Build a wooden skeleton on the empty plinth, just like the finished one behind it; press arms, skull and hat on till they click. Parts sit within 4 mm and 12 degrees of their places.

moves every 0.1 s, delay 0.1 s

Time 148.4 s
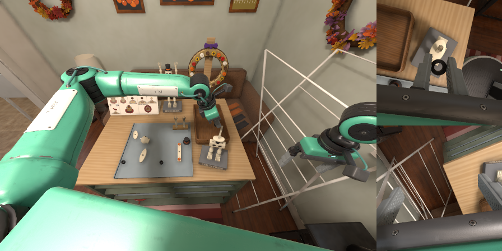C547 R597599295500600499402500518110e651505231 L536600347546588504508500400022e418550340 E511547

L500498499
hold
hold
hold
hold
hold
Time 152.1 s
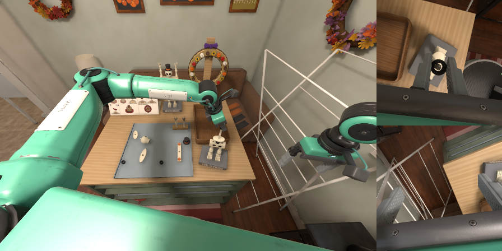C547 R597599295500600499402500518110e651505231 L543607347547588504509500400022e426551341 E511547

L498539499
L499541500
L499534499501500500500
L499520499
L499508499
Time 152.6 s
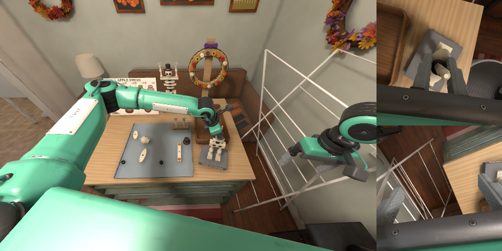C547 R597599295500600499402500518110e651505231 L543625347547588504509500400022e426561341 E511547

hold
hold
hold
L498500499500500500510
L498500499500500500509
hold
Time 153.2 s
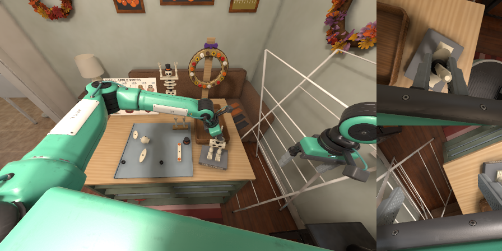C547 R597599295500600499402500518110e651505231 L543626347547588504509500400031e427562341 E511547

hold
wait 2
L493489499
L486478498
L478472498500502500500
L470475498500506500500
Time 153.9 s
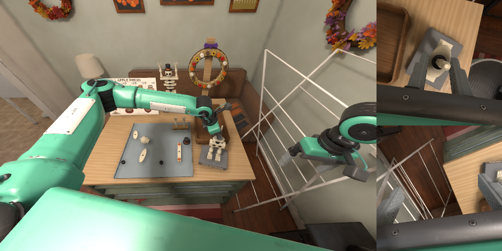C547 R597599295500600499402500518110e651505231 L540621347547588504509500400031e423559341 E511547

L463489500500511500500
L459506501499516500500
L460516501499518500500
L461520502500518500500
L462522502500518500500
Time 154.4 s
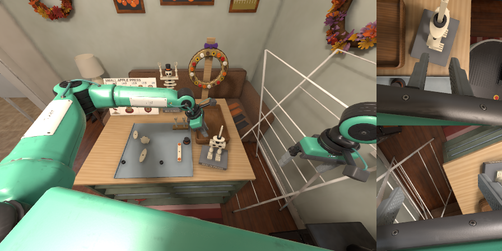C547 R597599295500600499402500518110e651505231 L521617347547588494486500401031e406560336 E511547

L461522501500518500500
L461522501500518500500e479506489
L461522501500518501500e483507490
L461522502500518501500e484508490
L461522502500519500500e485507490
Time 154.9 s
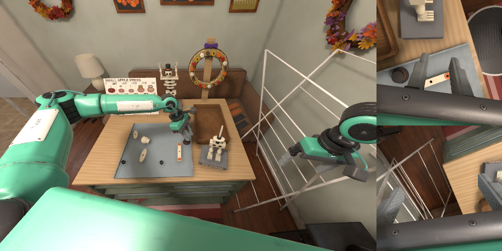C547 R597599295500600499402500518110e652505231 L501629348542588479454500411031e393566329 E511547

L461522502500519500500
L461522501500519501519
L461522501500518501500
L461521502500518500500
L461522502500518500500
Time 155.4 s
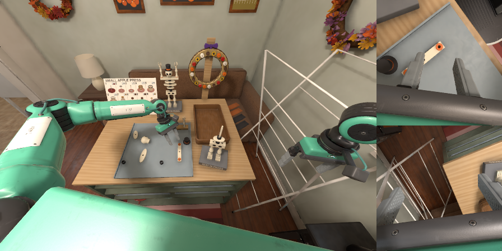C547 R597600295500600499402500518110e652505231 L480641349532588466427500432050e385571323 E511547

L460522503500518500500
L460522503500518501500
L460521503500519501500e496500497
L461521502500519500500e497500498
L461521502501518500500e496501497
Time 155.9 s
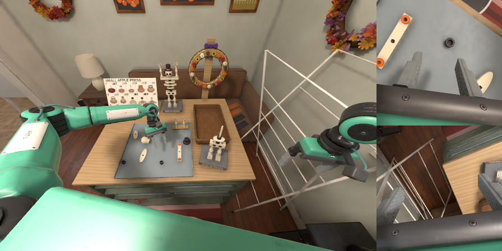C547 R597600295500600499402500518110e652505231 L459652351518588457408500461050e381574320 E511547

L461522503501518501500
L460521503500518501500
L461521504500518500500
L463520503500517500500
L471516502500513501500
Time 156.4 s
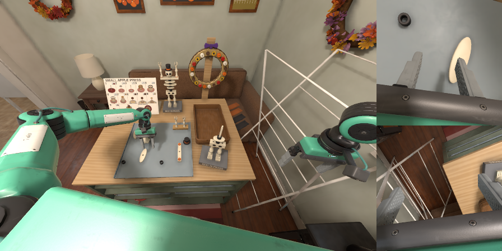C547 R597599295500600499402500518110e652505231 L437663352503588453400500494050e379576317 E511547

L481510501501509501500
L491505501501505500500
hold
hold
hold
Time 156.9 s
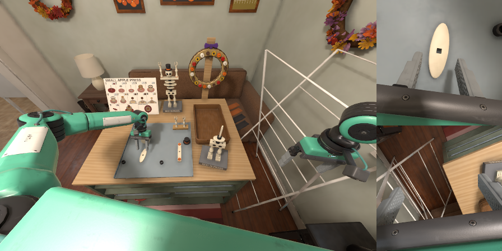C547 R597599295500600499402500518110e652505231 L428668353496588453400500509050e379577317 E511547

hold
hold
L501501499
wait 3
L499507492
L498514486
